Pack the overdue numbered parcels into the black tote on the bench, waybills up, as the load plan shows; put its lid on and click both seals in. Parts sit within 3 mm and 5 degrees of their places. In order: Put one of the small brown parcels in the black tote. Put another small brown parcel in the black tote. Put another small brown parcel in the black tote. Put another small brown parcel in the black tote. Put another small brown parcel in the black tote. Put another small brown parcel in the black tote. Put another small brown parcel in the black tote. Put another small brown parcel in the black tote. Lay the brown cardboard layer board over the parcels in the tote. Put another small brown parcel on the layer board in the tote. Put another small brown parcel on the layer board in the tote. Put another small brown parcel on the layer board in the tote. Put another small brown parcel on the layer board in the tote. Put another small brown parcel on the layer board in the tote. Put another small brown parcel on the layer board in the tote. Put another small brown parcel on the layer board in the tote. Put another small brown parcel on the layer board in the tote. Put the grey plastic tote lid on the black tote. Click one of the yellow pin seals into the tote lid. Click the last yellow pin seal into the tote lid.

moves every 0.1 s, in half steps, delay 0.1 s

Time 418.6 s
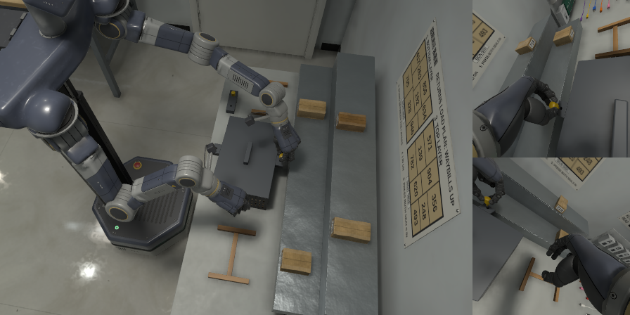C562 R498771353501600503597500474033t514523625i524571625m506570625r490540566l479539560e413769353 L541788406501600500450500586008t514463623i523441625m505440624r490457556l478458551e472735481

L497500503
L495504502
L494506504
L495506502
L497506503
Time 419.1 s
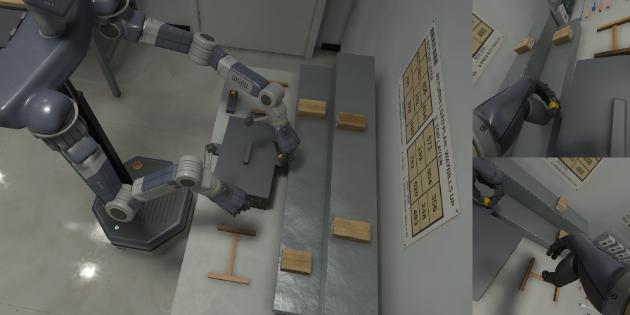C562 R498771353501600503597500474033t514523625i524571625m506570625r490540566l479539560e413769353 L540789406501600500450501586008t514463623i523441625m505440624r490457556l478458551e471736482

L497508501
L497510501
L497510501
L497512503
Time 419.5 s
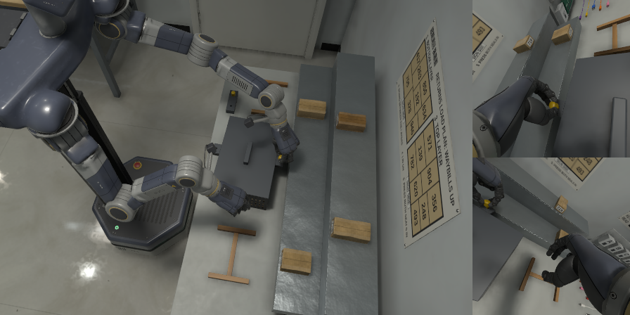C562 R498771353501600503597500474033t514523625i524571625m506570625r490540566l479539560e413769353 L540791406501600500450501586008t514463623i523441625m505440624r490457556l478458551e471737481

L497510503
L497512503
L497510503
L497510503
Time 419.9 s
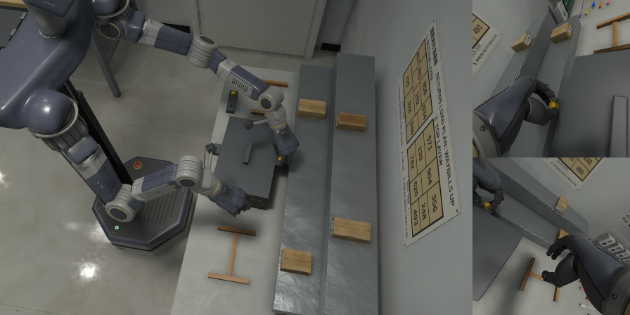C562 R498771353501600503597500474033t514523625i524571625m506570625r490540566l479539560e413769353 L540794406501600500450501586008t514463623i523441625m505439625r490457556l478458551e470738481

L497512503
L497516503
L497520503
L497524503
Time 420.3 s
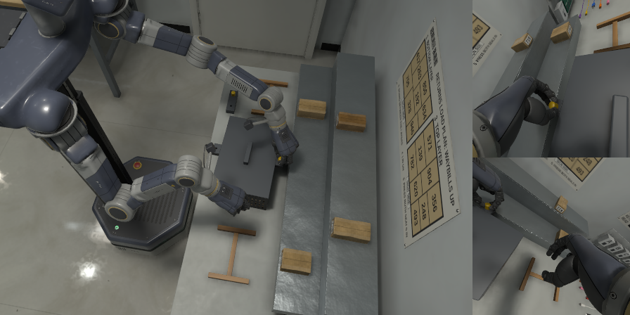C562 R498770353501600503597500474033t514523625i524571625m506570625r490540566l479539560e413769353 L540794406501600499450502586007t514463623i523442624m505440624r490457556l478458551e470738480

L497528503
L496532505t505473488i498512496e499502493
L502502501500500500500e501500498
hold
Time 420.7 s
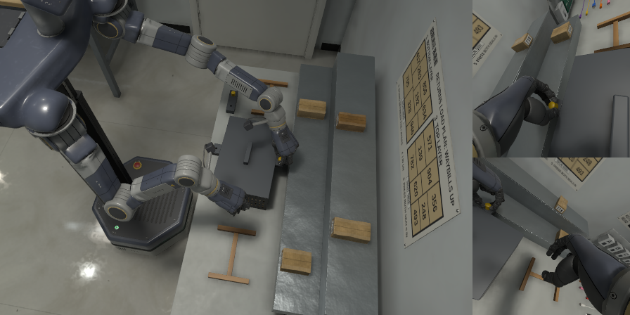C562 R498770353501600503597500474033t514523625i524571625m506570625r490540566l479539560e413769353 L541794405502600499450502586008t514464623i523442624m505440624r490457556l478458551e470738480

hold
hold
hold
hold
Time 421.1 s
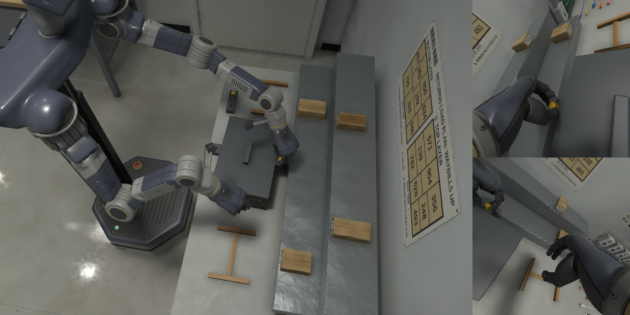C562 R498770353501600503597500474033t514523625i524571625m506570625r490540566l479539560e413769353 L541794405502600499450502586008t515464624i524442625m505441624r490457556l478458551e470738480

L500502500
L500500500
L500496500
L500492500
L500490500
hold
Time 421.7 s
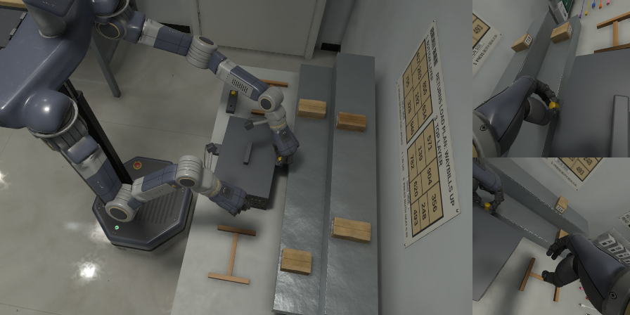C562 R498771353501600503597500474033t514523625i524571625m506570625r490540566l479539560e413770353 L541794405501600499450501586008t515464624i524442625m505440624r490457556l478458551e470738480

L500490500
hold
hold
L497498501500500500500
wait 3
Lt501483494i499508497m501507497
Lt500497499i500501499m500501499
Lt500501500i500499500m500499500
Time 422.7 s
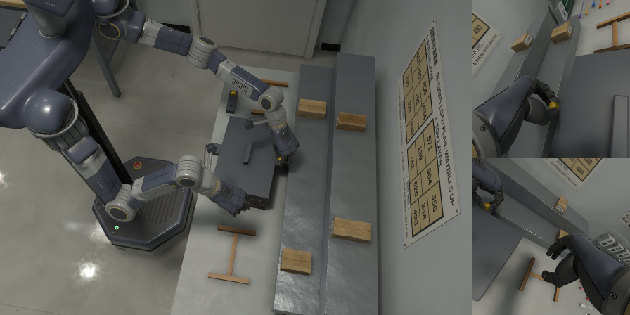C562 R498771353501600503597500474033t514523625i524571625m506570625r490540566l479539560e413770353 L541794406501600499450501586008t514464624i524442625m505440624r490457556l478458551e470738480

Lt500502500i499497500m499498500
Lt500503500i499496500m500497500
Lt500507500i500494500m500494500r500501501l500501501
Lt501510500i500491500m501491500r500500503l500500503
Lt501508500m501494500r500501504l500501504
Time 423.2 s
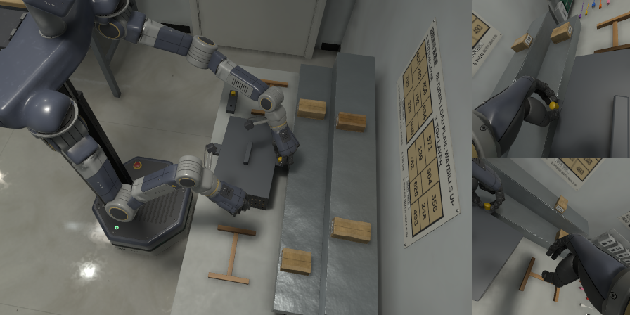C562 R498771353501600503597500474033t514523625i524571625m506570625r490540566l479539560e413770353 L541794405501600499450501586017t514469624i523437625m505436624r490457556l478458551e470738480

Lr500503505l501502506
Lm501500501r500503504l501502503
L497492503r500502504l500500502
L497478501r500500502l500500502
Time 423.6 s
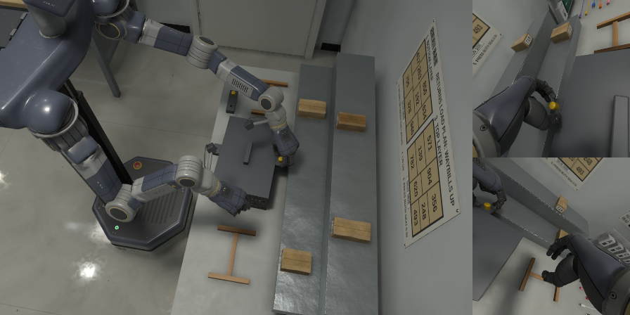C562 R498771353501600503597500474033t514523625i524571625m506570625r490540566l479539560e413770353 L541794405501600499450501586032t515477624i523430625m506430625r490460562l478460557e470738480

L497464507r500500502
L488454527
L476456548r500499502
L467468569
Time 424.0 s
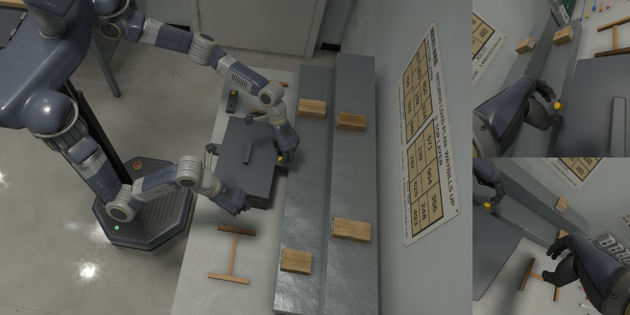C562 R498771353501600503597500474033t514523625i524571625m506570625r490540566l479539560e413770353 L540787408501600499450501586032t515477624i523430625m506430625r490461565l478460559e471737485

L461482581l501501501
L458492589e467526584
L457498592500500500500e461524583
L456500594e455526576
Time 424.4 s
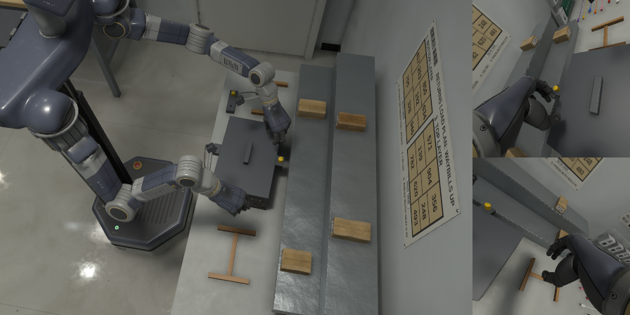C562 R498771353501600503597500474033t514523625i524571625m506570625r490540566l479539560e413770353 L532782424502600499449502586032t515477624i523430625m506430625r490460566l479461560e465743502

L456500594e450526567
L456502594e446524561
L457506592501500503500
L459514591
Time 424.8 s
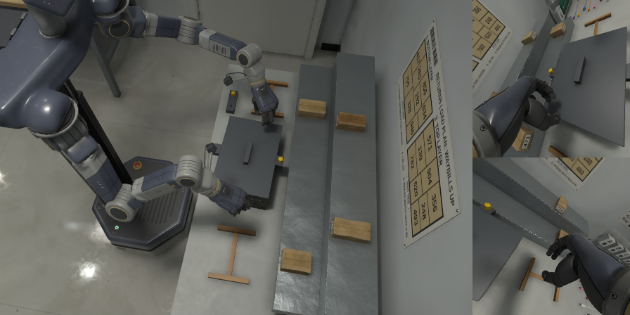C562 R498771353501600503597500474033t514523625i524571625m506570625r490540566l479539560e413769353 L523783445502600499449502586032t515477624i523430625m506430625r490460566l479461560e453749518

L459520591
L457526590
L458528589e433520532
L459530587e433518527
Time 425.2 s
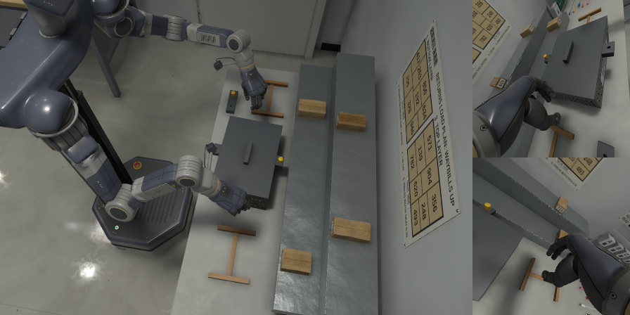C562 R498771353501600503597500474033t514523625i524571625m506570625r490540566l479539560e413769353 L514787465501600499449502586032t515477624i523430625m506430625r490460566l479461560e438755527

L459532587e435518519
L458532589e437516513
L460532585502500501500
L463538578
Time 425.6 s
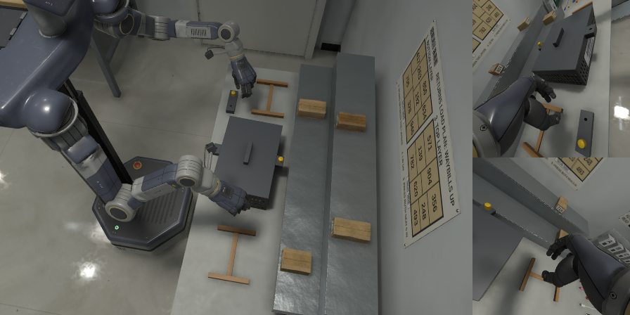C562 R498771353501600503597500474033t514523625i524571625m506570625r490540566l479539560e413769353 L505794484501600499449502586032t515477624i523430625m506430625r490460566l479461560e422759532

L469548565
R498500499 L478558545
L487556525
L492536512
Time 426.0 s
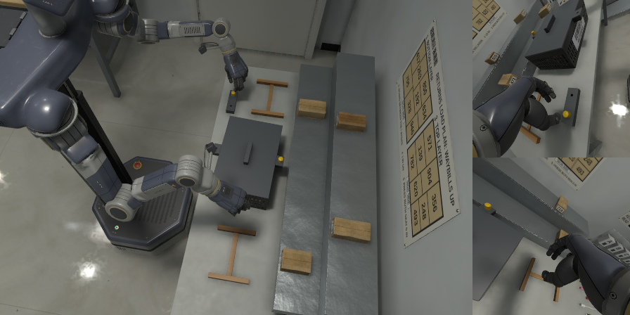C562 R498771353501600503597500474033t514523625i524571625m506570625r490540566l479539560e413769353 L498804498501600499449501586032t515477624i523430625m506430625r490460566l479461560e412763531

L497514503
L497502501
L498500499
hold
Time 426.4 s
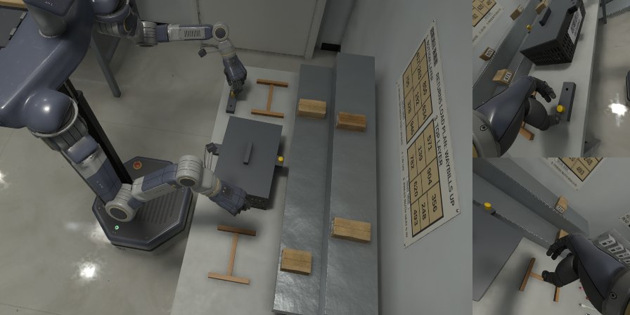C562 R498771353501600503597500474033t514523625i524571625m506570625r490540566l479539560e413769353 L498810500501600500449501586032t515477624i523430625m506430625r490460566l479461560e411765529

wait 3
L499498497
hold
hold
L498518499502500501500
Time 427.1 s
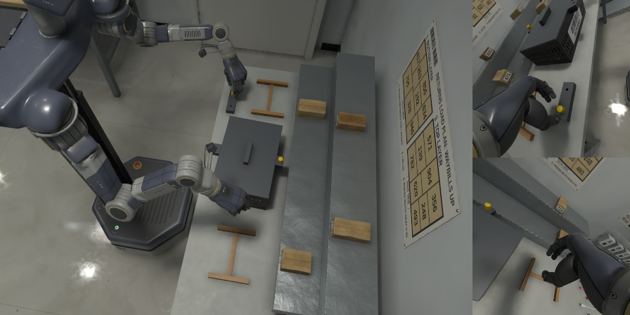C562 R498771353501600503597500474033t514523625i524571625m506570625r490540566l479539560e413770353 L498810499501600500449501586032t515477624i523430625m506430625r490460566l479461560e411765529

L497536501501500503500e505500498
L497536501
L497526501
L496516498
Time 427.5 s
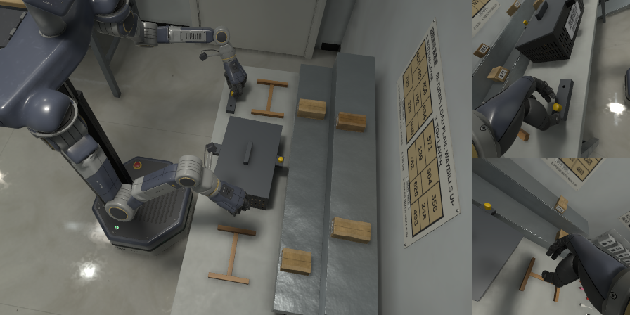C562 R498771353501600503597500474033t514523625i524571625m506570625r490540566l479539560e413769353 L498815500500600500449500586032t515477624i523430625m506430625r490460566l479461560e411765529

L498508499
hold
hold
hold
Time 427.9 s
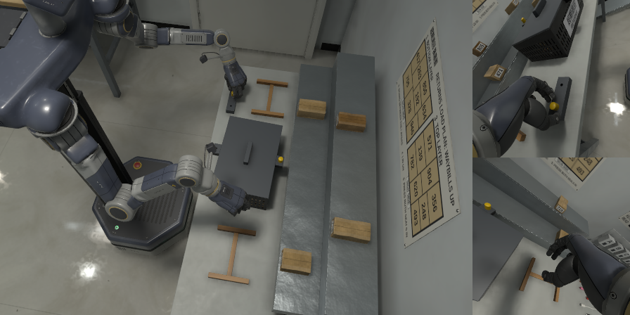C562 R498771353501600503597500474033t514523625i524571625m506570625r490540566l479539560e413769353 L498818500500600500449500586032t515477624i523430625m506430625r490460566l479461560e411766528

Lt500493501i500507501m500509500
Lt500489501i500510501m500512500
Lt500489500i500512500m500511500
Lt500495499i500507499
Lt500495498m500503498
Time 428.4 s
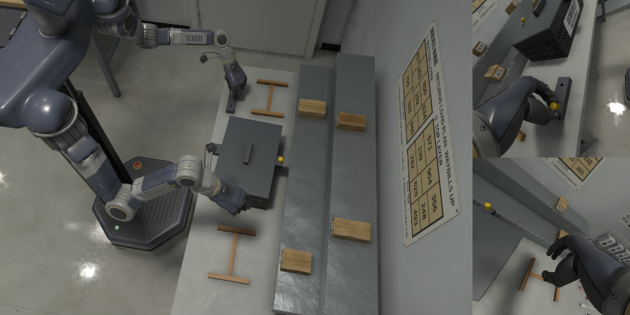C562 R498771353501600503597500474033t514523625i524571625m506570625r490540566l479539560e413769353 L498818500500600500449500586012t515468625i524440626m506440626r490460566l479461560e411766528

Lt501483494i499506497m499508495r500500497l500500498
Lt503473489i498511495m499512493l501500497
Lt502479492i498509497m499510495r500500497
L498496499r500500497l501499497
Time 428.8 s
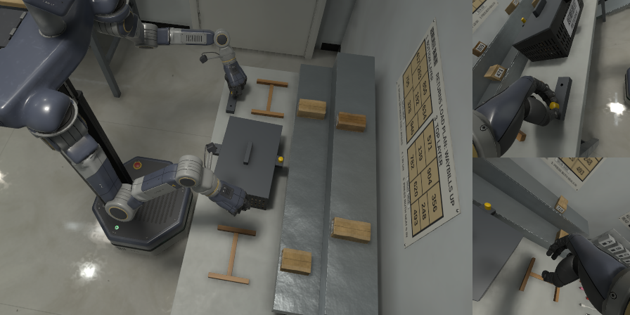C562 R498771353501600503597500474033t514523625i524571625m506570625r490540566l479539560e413769353 L498818500500600500449500586009t516465624i524442625m506441625r490460564l479461557e411766528

L498488499t501481493m500511495r500500497
L498478499r500500497l500500498
L498468499r500500497l500500498
L497452492
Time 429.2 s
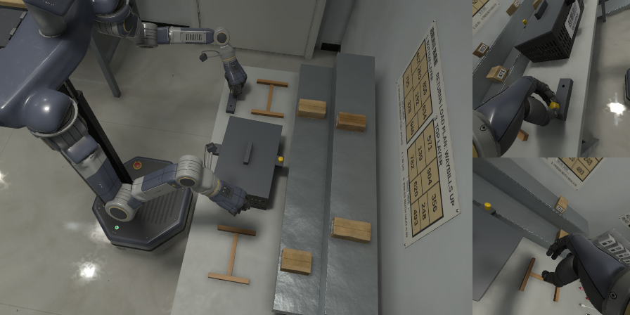C562 R498771353501600503597500474033t514523625i524571625m506570625r490540566l479539560e413769353 L498815500500600500449500586009t516465624i523441625m506441625r490460560l479460555e411765528

L494432480r500499497l500499498
L489426460e509488515
L485434441e511492509
L483444425r500499499l500499499e515498500
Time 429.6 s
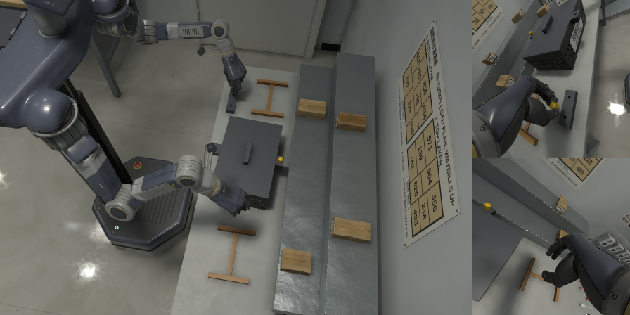C562 R498771353501600503597500474033t514523625i524571625m506570625r490540566l479539560e413770353 L496801494500600500449500586009t516465624i523441625m506441625r490459557l479459552e412763531

L481448415e520500494
L480452412e527500493
L479454410r499499499l500499499e535498491
L479456410
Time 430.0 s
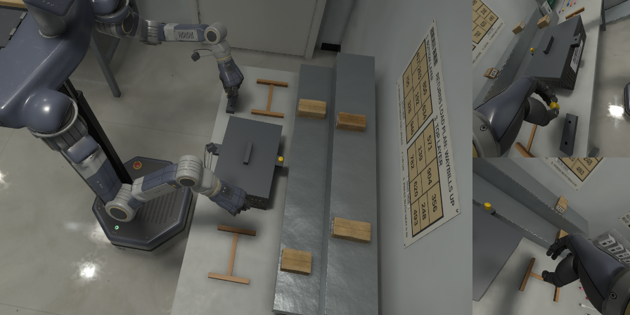C562 R498771353501600503597500474033t514523625i524571625m506570625r490540566l479539560e413770353 L493790475500600500449500586009t516465624i523441625m506441625r490458557l478459552e416763530

L479458410
L480464408
L479474405
L478482402
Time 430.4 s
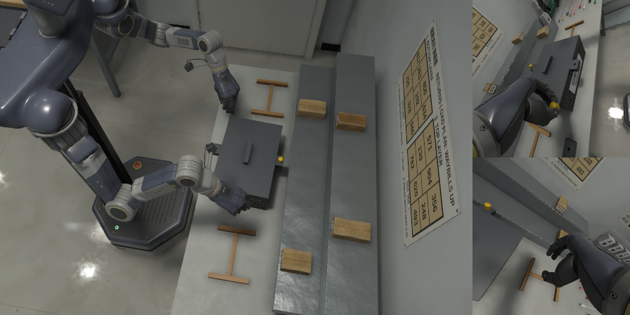C562 R498771353501600503597500474033t514523625i524571625m506570625r490540566l479539560e413769353 L489782455500600500449499586009t516465624i523441625m506441625r490458556l478458551e426762527

L478488402e559492465
L478492402
L479494405t500481493r500499500
L481500415499502497500
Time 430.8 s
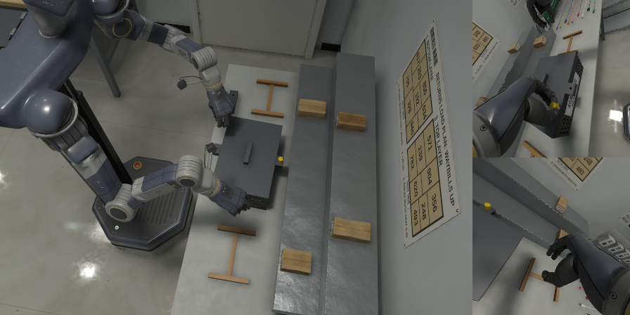C562 R498771353501600503597500474033t514523625i524571625m506570625r490540566l479539560e413770353 L485780433499600500449499586009t516465624i523441625m506441625r490458556l478458551e438761519

L483510431
L488524453
L492534474
L496534489e491508496
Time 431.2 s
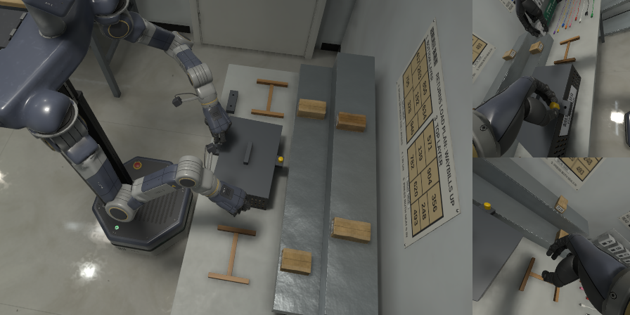C562 R498771353501600503597500474033t514523625i524571625m506570625r490540566l479539560e413770353 L482783420500600500450500587009t515465624i523442625m506441625r490457556l478458551e445762510

L497522497
L498510499
hold
hold
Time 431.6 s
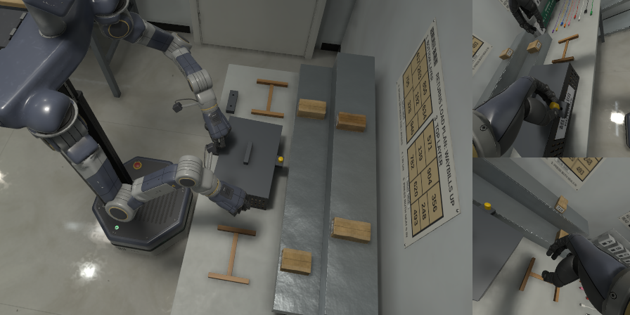C562 R498771353501600503597500474033t514523625i524571625m506570625r490540566l479539560e413770353 L482787419500600500450500587009t515465624i523442625m506441625r490457556l478458551e443763510

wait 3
L498500504
hold
hold
L497498501
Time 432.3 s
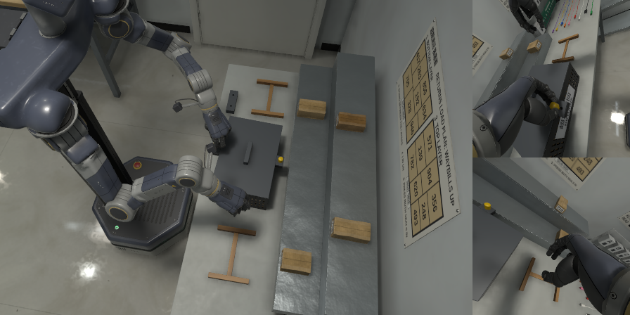C562 R498771353501600503597500474033t514523625i524571625m506570625r490540566l479539560e413770353 L482788419500600500450500587009t515465624i523442625m506441625r490457556l478458551e443763510

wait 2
L498502499
L497506497
L497510497
L496510498
